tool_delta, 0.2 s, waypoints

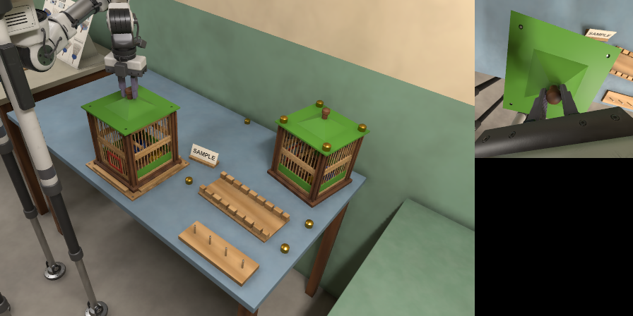R -296 595 1035, 0 100 -1, 99 0 -17, 25. Base. Camera 889, 4 63 78, 100 -7 0

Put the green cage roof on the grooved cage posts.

R500500503500501501475 B500501500
